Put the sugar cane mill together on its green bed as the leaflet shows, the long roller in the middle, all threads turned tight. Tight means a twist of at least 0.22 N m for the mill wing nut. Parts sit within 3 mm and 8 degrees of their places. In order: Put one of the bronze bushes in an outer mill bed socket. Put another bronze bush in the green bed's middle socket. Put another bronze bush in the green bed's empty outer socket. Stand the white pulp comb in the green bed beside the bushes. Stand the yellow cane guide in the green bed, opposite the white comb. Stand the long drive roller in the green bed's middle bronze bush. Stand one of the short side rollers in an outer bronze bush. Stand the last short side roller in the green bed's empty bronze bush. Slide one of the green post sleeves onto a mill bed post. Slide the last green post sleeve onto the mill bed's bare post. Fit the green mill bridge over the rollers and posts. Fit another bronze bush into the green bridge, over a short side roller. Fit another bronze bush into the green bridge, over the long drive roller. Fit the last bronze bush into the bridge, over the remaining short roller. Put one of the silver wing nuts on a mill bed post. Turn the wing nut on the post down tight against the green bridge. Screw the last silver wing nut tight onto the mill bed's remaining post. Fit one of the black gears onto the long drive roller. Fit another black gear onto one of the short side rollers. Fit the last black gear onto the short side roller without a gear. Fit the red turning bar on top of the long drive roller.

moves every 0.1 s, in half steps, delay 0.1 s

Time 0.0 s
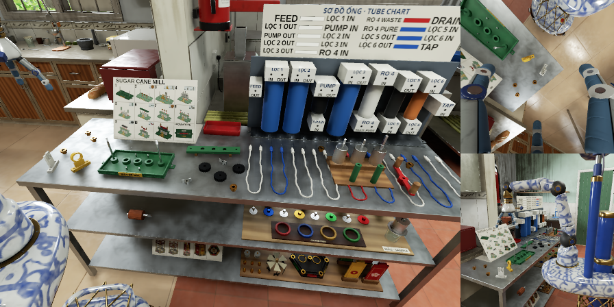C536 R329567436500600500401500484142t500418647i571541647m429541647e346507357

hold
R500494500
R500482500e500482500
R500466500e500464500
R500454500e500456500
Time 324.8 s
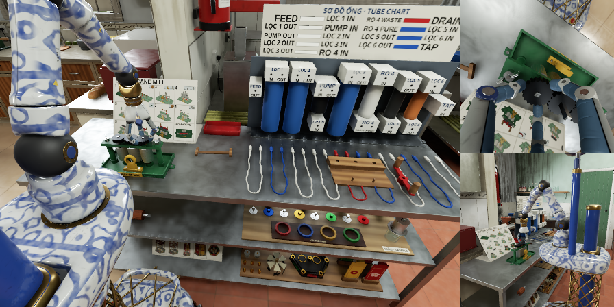C536 R411623449499600500401499511045t500471646i526516647m473517647e401498397

Rt500498500i502501500m498501500
Rt500495500i504502500m496502500
Rt500495500i504502500
Ri503501500m498500500
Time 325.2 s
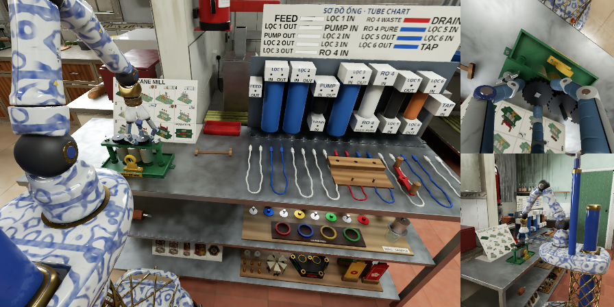C536 R411623449499600500401499511051t500468646i529517647m471518647e401499398

hold
R500498500m499499500
R500492500
R500486500
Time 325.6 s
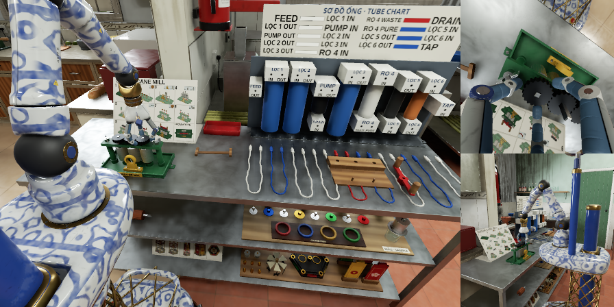C536 R411623449499600500401499511057t500464646i531519647m469518647e401499398

R500472500
R500460500
R501466499
R500480500
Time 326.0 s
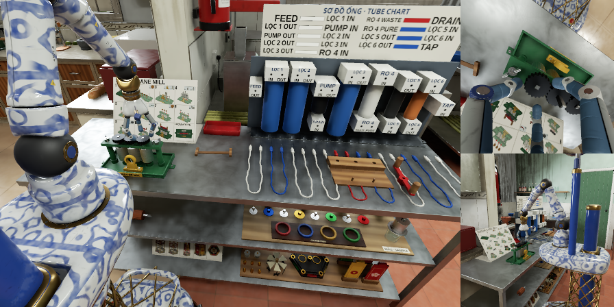C536 R411616449499600500401499511057t500464646i531519647m468518647e400496393

hold
R500498500
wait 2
B500499500
B500495500
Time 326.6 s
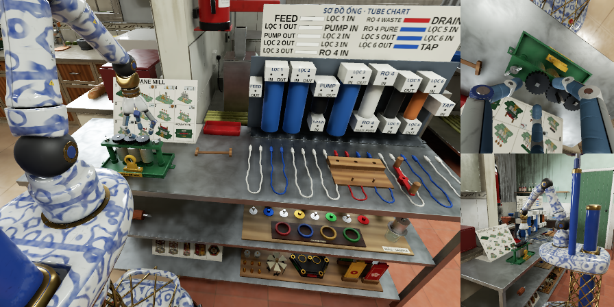C536 R411615449499600500401499511057t500464646i531519647m468518647e400496392

B500489500
B500483500
B500478500
B500473500
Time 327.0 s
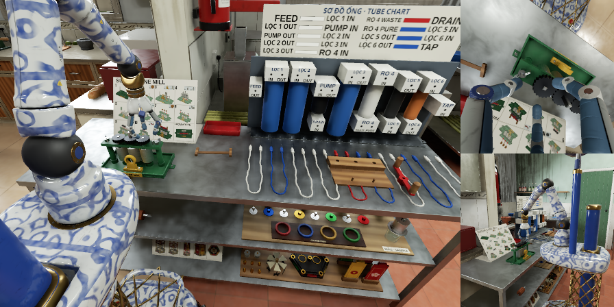C536 R417615449499600500401499511057t500464646i531519647m468518647e405496391

B500467500
B500462500
B500457500
B500453500
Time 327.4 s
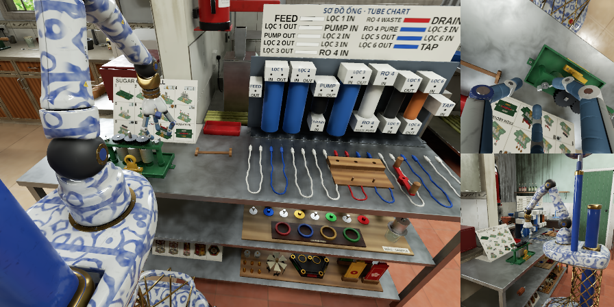C536 R432615447499600500401499511057t500464646i531519647m468518647e419496390

B500450501
B500447501
B500444500
B500442500
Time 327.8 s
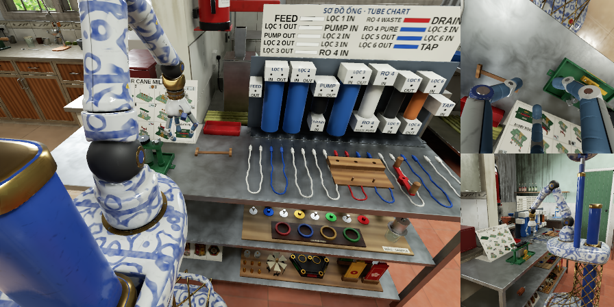C536 R454615445499600500401499510057t500464646i531519647m468518647e440496388

B500441500
B500439500
B501439500
B501439500
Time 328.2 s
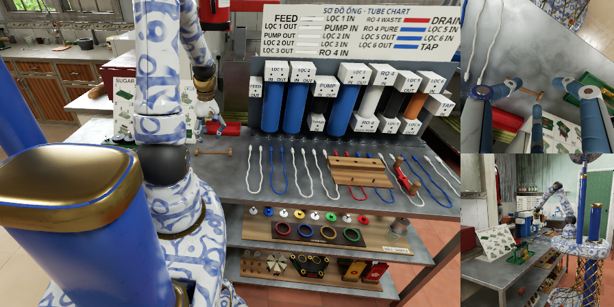C536 R480615442499600500401499510057t500464646i531519647m468518647e466496385

B500439500
B500441501
B500443501
B500445500
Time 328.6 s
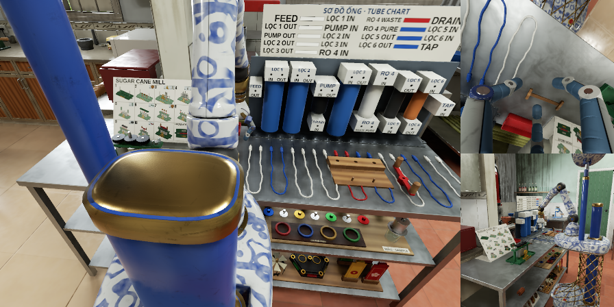C536 R506615440499600500401499510057t500464646i531519647m468518647e492496383

B500448500
B500451500
B500456500
B500460500
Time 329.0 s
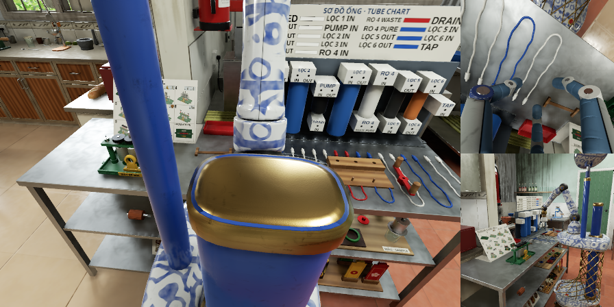C536 R529615438499600500401499510057t500464646i531519647m468518647e515496380

B500464500
B500469500
B500475500
B500480500
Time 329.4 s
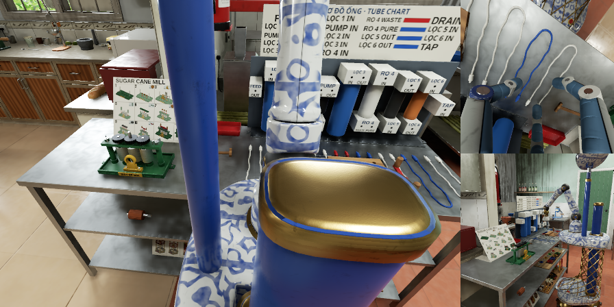C536 R544615436498600500401498510057t500464646i531519647m468518647e531496379

B500486500
B500492500
hold
hold
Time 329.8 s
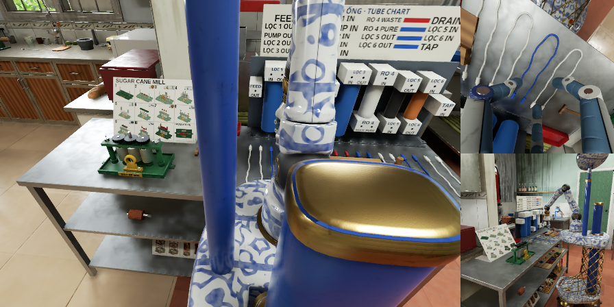C536 R549615436499600500401499510057t500464646i531519647m468518647e538496378

R500496500
R504490499
R518480498
R537474497
